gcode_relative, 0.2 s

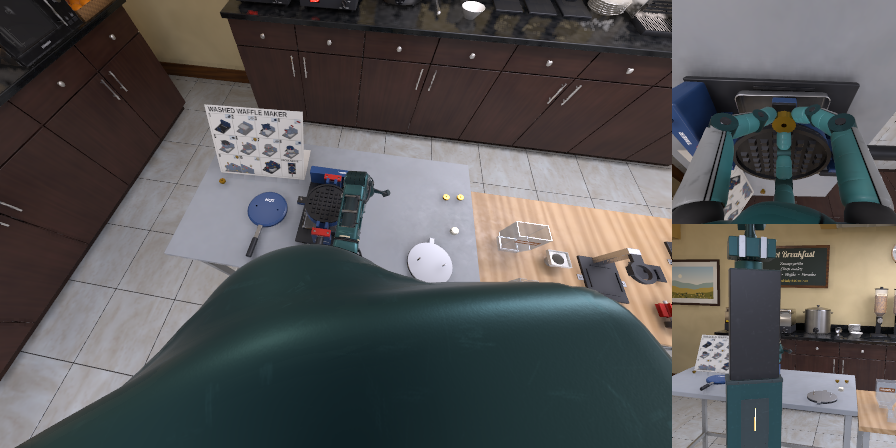R 497 -221 131, 6 13 -99, -58 81 7, 22, tips 0 -19 152, 17 10 151, -17 10 151. Base. Camera 89 -20 902, 41 -13 -90, -30 -95 0

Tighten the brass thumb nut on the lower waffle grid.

G91 G1 X0.8 Y-0.2 Z-0.1 A1.0 B3.2 C-23.4 S7.3
M100 (thumb) 0.0 0.2 -0.5
M100 (index) -1.0 -0.5 -1.2
M100 (middle) 0.7 -0.4 -1.2
